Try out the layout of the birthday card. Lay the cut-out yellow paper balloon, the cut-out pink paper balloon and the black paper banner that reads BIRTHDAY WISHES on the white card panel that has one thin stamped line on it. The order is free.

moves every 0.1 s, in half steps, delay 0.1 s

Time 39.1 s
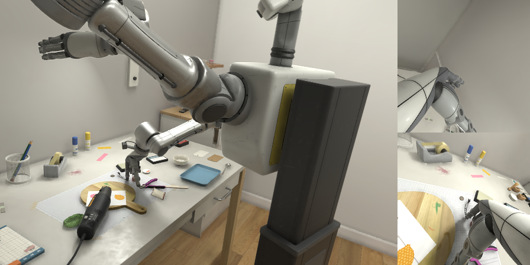C517 R445651541506597477450523583073t509490633i516611635m507547580r489543571e533577573 L404517480435524572573490568104t509510633i525388635m507387635r489387631e448486380

R535502459498480500500
R545502449498480500500i501501500e512506509
R555500444499482498500e512506509
R560500439499486498500e513510505
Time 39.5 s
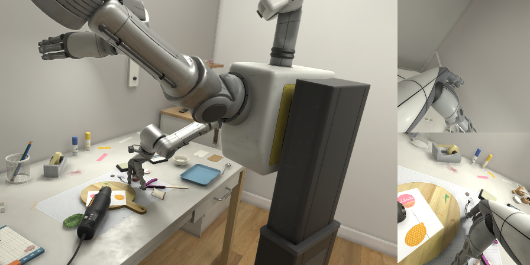C517 R452651532508597478440523577074t509490633i516613634m507547580r489543571e536578575 L404517480435524572572490568104t509510633i525388635m507387635r489387631e448486380

R562500439499488498500e514516501
R564500440499484498500e514512503
R566502440499480498500e513510505
R562500439498480500500i499498501e508510500
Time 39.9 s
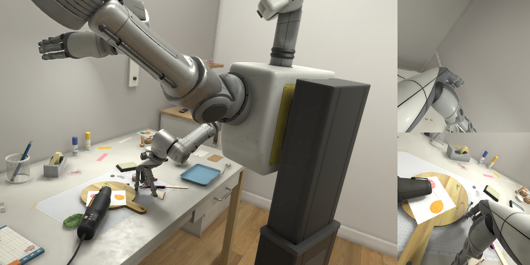C517 R463651522511597479434523571075t509490633i517614634m507547580r489543571e538580576 L404517480435524572573490568104t509510633i525388635m507387635r489387631e448486380

R561500437499484498500i499497501e506514493
R557500434499492498500e500520484
R556500433499500498500e498526475
R561502435e500530473
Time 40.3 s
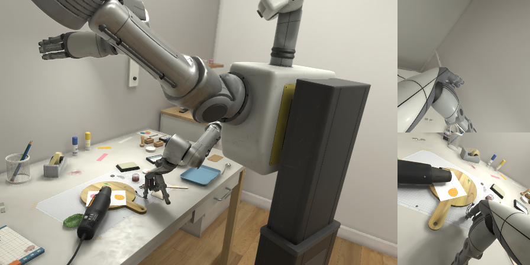C517 R475651509513597480427523564074t509490633i516612634m507547580r489543571e539583574 L404517480435524572573490568104t509510633i525388635m507387635r489387631e448486380

R566502440e504530476
R571504447503500503500i501498501e508532477
R574508450508500508500i501498501e507534471
R577512453515500516500e505538462
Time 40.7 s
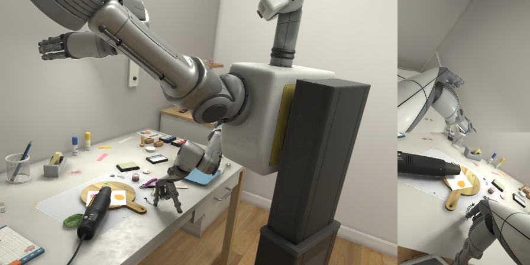C517 R488651496510598482427520566074t509490633i516612634m507547580r489543571e540591568 L404517480435524572573490568104t509510633i525388635m507387635r489387631e448486380

R575514455518500519500e503538455
R568512459515500516500e502536457
R556508466508500508500e504528466
R543504478503500503500e505520479
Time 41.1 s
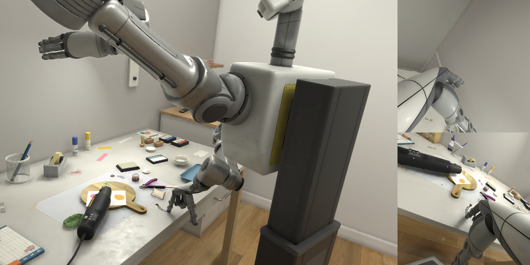C517 R502654488498600492426504567074t509490633i517612634m507547580r489543571e541598560 L404517480435524572572490568104t509510633i525388635m507387635r489387631e448486380

R530500485
R519494490
R509486496500498498500t501504501i500497501
R502482507507492506500t501507501i499495501
